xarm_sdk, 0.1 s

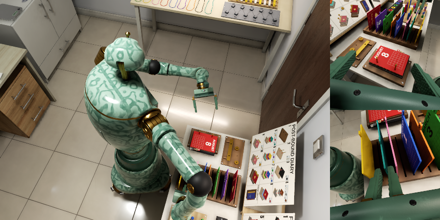R 86 -466 129, 56 49 -67, 65 -76 -1, 13. L 433 -167 200, -38 -81 -45, -85 49 -18, 110. Base. Camera -187 -711 1521, 27 44 -86, 84 -55 -2
right.set_servo_cartesian([86.0, -465.9, 129.2, -179.3, -48.0, 40.2])
right.set_gripper_position(97)
left.set_servo_cartesian([433.2, -167.3, 200.1, -158.3, -61.2, -139.4])
left.set_gripper_position(850)
base.move(0.0, 0.0, 0.0)

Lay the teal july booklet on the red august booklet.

right.set_servo_cartesian([99.0, -454.7, 112.9, -179.3, -47.7, 40.3])
left.set_servo_cartesian([433.2, -167.1, 200.2, -158.3, -61.2, -139.4])
base.move(-0.1, 0.0, 0.0)
